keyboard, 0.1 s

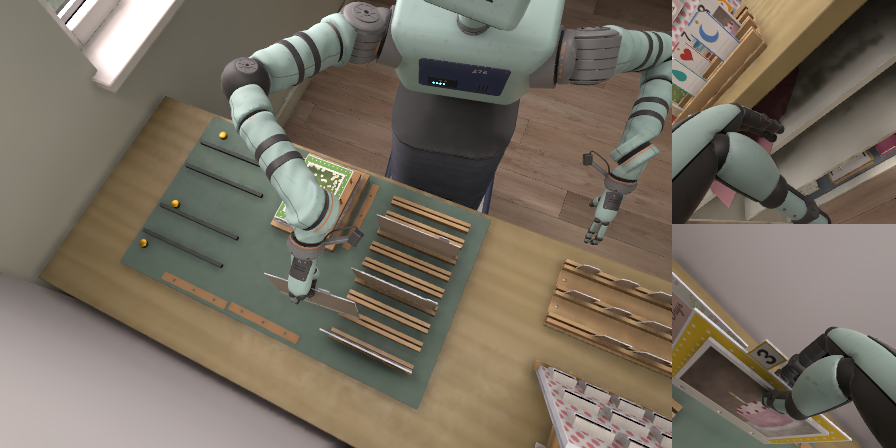R -140 859 211, 0 100 -1, -44 -1 -90, 0, tips 12 29 105, 18 41 105, 4 43 105. L 521 1111 430, 0 100 1, 26 -1 96, 81, tips 13 10 103, 18 -89 104, 3 -90 105. Base. Camera 1832, -10 92 37, 99 10 0

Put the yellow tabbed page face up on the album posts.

R> a13 r2 w11 i1 e1 l2 x1
